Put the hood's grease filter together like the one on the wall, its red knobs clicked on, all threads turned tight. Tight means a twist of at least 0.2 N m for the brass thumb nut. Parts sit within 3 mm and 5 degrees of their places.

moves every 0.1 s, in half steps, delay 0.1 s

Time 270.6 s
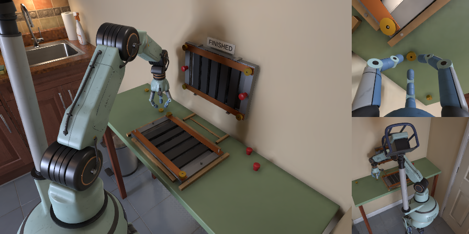C537 R480656491500600500411500546036t500474646i523514646m477514646e457553418

R500528500503500499500
R500522500
R500518500
R500510500
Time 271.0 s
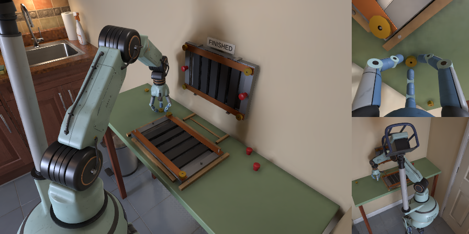C537 R479663491500600501411500546036t500474646i523514646m477514646e457555420

R500504500
hold
hold
Rt500504500i497498500m503498500
hold
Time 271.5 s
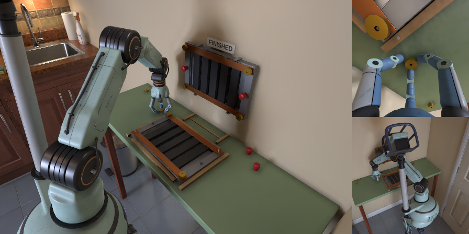C537 R479664491500600501411500546035t500475646i522513646m478513646e457555420

Rt500504500i497498500
Rt500504500i497498500m503498500
Rt500504500i497498500
Rt500504500i497498500m503498500
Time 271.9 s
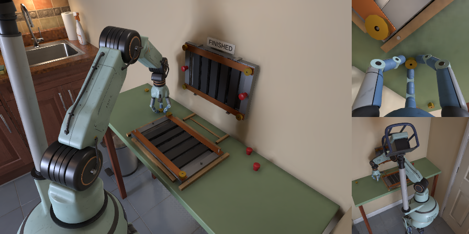C537 R479664491500600501411500546027t500480646i519511646m481511646e457555420

Rt500504500i496498500m503498500
Rt500499500i501500500
Rt500502499i497498498m503498499
Rt500506497i491495496m508495496
Rt500510496i488493494m510494495
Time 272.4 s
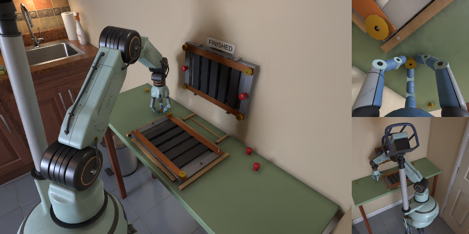C537 R479664491500600501411500546024t500481646i518510646m483510646e457555420

Rm510494495
R500496500
R500480500m510494495
R499460497500496500500t500509496i490493495
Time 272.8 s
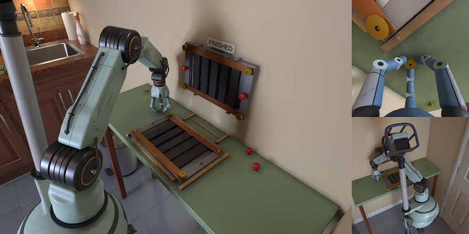C537 R479663491500600501411500546021t500482646i516510646m483510646e457555420

R489440483500486500500
R479432467500472500500
R465454444498452499500i489493494m511493494
R456484425498434499500t500510495i489492494
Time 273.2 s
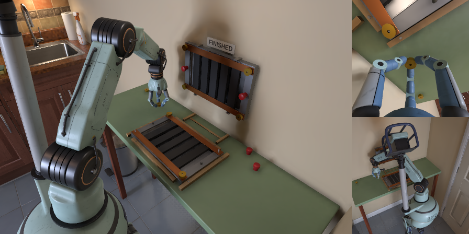C537 R475650484501600501403500525021t500482646i516510646m484510646e454545411

R453498422499430502500
R453500419499430502500
R453500419498428499500
R450500419498426499500
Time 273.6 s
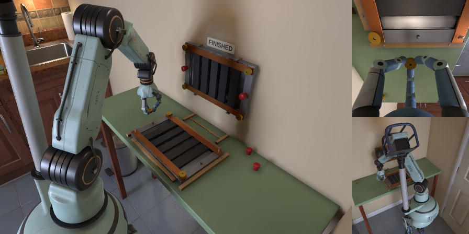C537 R464650466501600501404501471021t500483646i516510646m484510646e449535398

R452500420499430502500
R452500420499430502500
R457500427498436499500
R464502438498446499500
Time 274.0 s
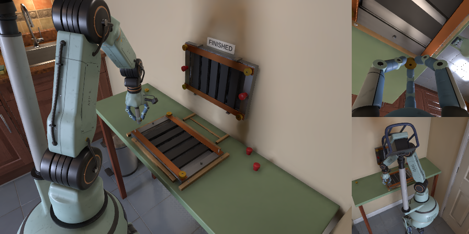C537 R454650449501600501431501428021t500483646i516510646m484510646e445528386

R476510460499464502500
R487514480499482502500
R496510495499494502500
R498504499
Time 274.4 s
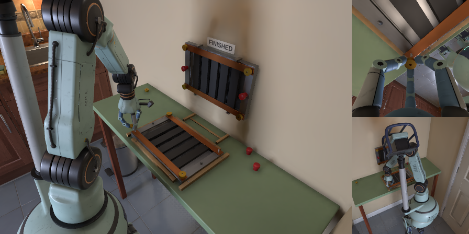C537 R450652443500600500445501417021t500483646i516510646m484510646e444527383

R500500500500500500500
hold
hold
R508504498
R515510495
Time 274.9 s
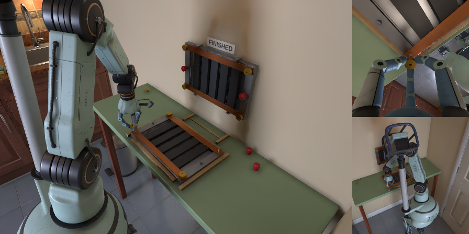C537 R450653443500600500445500416021t500483646i516510646m484510646e444527383

R511514498
R504514501
R500514500
R500512500
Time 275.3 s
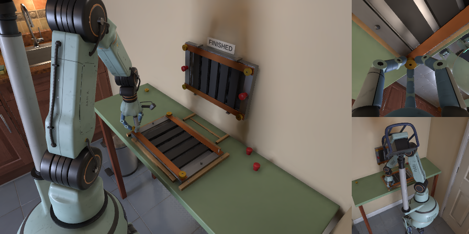C537 R453656443500600500445500416021t500483646i516510646m484510646e445528386

hold
Rm510492495
hold
hold
R500502500500548500500t500511495i488490493m512491493
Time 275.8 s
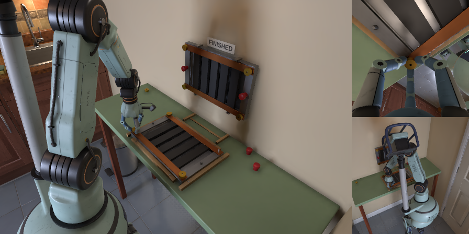C537 R452657443500600500445500417021t500483646i516510646m484510646e445528386

R500502500500596500500t500512495i487490493m513490493
R500502500500612500500
R500502500500614500500
R500500500500614500500
